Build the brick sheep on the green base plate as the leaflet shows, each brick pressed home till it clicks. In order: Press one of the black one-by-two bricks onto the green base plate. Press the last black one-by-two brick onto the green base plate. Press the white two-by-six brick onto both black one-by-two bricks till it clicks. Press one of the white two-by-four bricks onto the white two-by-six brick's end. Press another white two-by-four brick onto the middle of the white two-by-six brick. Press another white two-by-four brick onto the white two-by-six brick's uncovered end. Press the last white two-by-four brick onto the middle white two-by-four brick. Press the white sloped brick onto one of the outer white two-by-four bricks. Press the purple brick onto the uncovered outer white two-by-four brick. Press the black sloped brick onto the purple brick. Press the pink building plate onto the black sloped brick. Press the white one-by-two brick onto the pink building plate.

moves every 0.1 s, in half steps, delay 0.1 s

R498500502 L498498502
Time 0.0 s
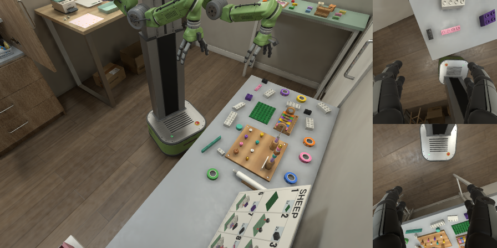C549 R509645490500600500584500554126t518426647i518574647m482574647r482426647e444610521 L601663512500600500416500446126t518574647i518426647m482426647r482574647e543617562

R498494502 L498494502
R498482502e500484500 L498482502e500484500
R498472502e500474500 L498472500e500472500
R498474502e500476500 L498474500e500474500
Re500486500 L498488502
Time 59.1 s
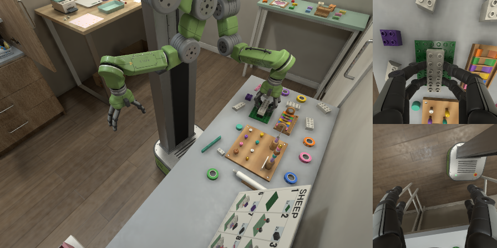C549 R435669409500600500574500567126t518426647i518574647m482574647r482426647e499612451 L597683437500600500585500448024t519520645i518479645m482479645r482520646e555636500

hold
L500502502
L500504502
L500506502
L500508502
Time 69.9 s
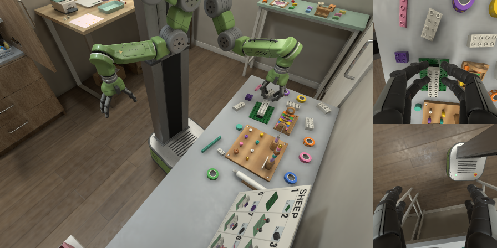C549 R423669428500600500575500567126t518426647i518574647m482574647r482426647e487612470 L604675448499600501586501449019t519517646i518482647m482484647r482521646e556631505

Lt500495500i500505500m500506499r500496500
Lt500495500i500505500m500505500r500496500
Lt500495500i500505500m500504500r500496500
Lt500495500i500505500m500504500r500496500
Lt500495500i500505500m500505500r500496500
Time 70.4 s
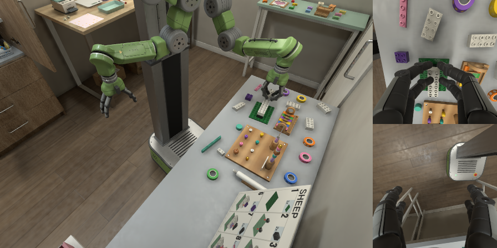C549 R423669428500600500575500567126t518426647i518574647m482574647r482426647e487612470 L604675448499600501586501449004t519509646i518489647m482492647r482515646e556631505

Lt500495500i500505500r500496500
Lt500497500i500505500r500496500
Lr500496500
Lr500496500
Lr500495500
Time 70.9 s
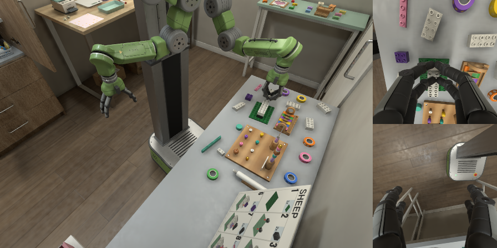C549 R423669428500600500575500567126t518426647i518574647m482574647r482426647e487612470 L604675448499600501586501449000t519506647i518493648m482495647r482510647e556631505

Lr500495500
Lt500497499i500505498m500503499r500498499
Lt500495497i500508496m500506497r500495497
Lt500495498i500508497
Lt500495498i500508497m500506497
hold
Li500507497
hold
Lt500496498m500505498
hold
Li500506497r500496498
hold
Lt500496498
hold
Lt500497498
Lm500504498
Li500505497
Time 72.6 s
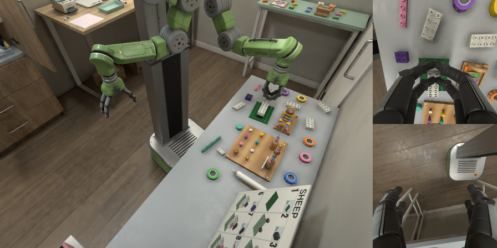C549 R423669428500600500575500567126t518426647i518574647m482574647r482426647e487612470 L604675448499600501586501449000t519506646i518494647m482496646r482508646e556631505

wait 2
L496498502i500505498
Lt500497498
hold
Li500505498r500496498
hold
L500500502
L497508506498498498500t500498499
L497514508i500504498
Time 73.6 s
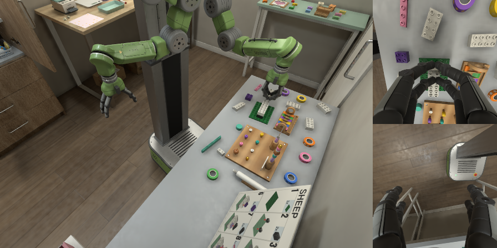C549 R423669428500600500575500567126t518426647i518574647m482574647r482426647e487612470 L604676449500600500586500449000t519506646i518494647m482496646r482509646e555632505

L497516508
L498514504r500497499
L500510502
L498510502m500503498
L498514502
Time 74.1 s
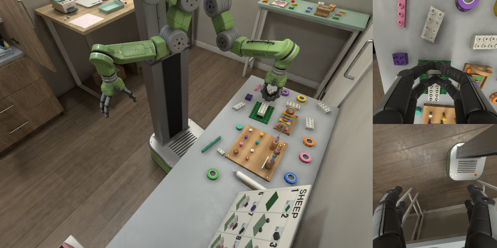C549 R422669428500600500575500567126t518426647i518574647m482574647r482426647e487612470 L604678449501600499586499449000t519507646i518494646m482496646r482508645e554633506

L498518502
L498518504m500503499r500499500
Lm500503499
hold
Lm500502500r500500501
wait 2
L498522504504500500500m500501500
L498526504r500500501
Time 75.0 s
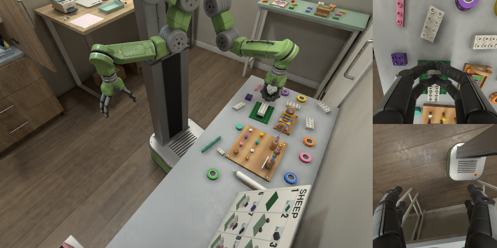C549 R422670428500600500575500567126t518426647i518574647m482574647r482426647e487612470 L604679449501600498586498449000t519507646i518494646m482496645r482507643e554633506

L497530506506500501500r500501502
L497536506r500501502
L497540506508500501500m500500501r500502502
L497542508m500500501
L497542508r500503503
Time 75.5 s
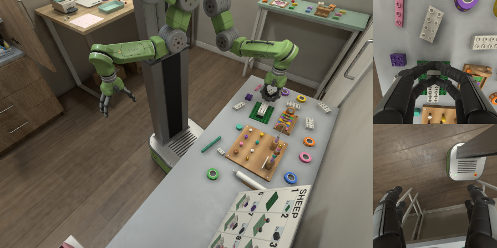C549 R422670428500600500575500567126t518426647i518574647m482574647r482426647e487612470 L604679449502600499586498449000t519507646i518494646m482496643r482507641e554633506

Lm500499502
L495532506506500501500m500498503r500503504
L495522506504500502500r500504505
L496516504m500497503r500504504
L494510503
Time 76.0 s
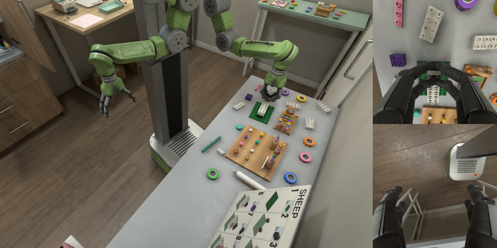C549 R422670428500600500575500567126t518426647i518574647m482574647r482426647e487612470 L604680449501600498586498449000t519507646i518494646m482496642r482507641e554633506

L494510503504500500500
Lr500504503
Lt500498499
hold
hold
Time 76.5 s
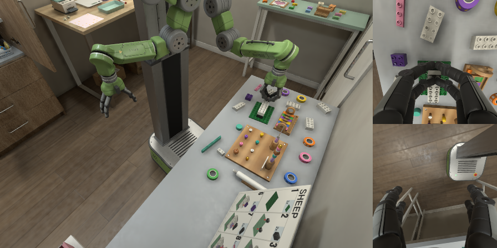C549 R422669428500600500575500567126t518426647i518574647m482574647r482426647e487612470 L604679449501600499586499449000t519507646i518494646m482496643r482508642e554633506

L498506502t500501499i500500499m500494502r500506503
L498498502t500513501i500487501m500482504r500517505
L498494502t500525501i500474501m500469504r500528505
L498492502t500526500i500472501m500468503r500527503
L498492502t500516500i500481500m500478501r500516501
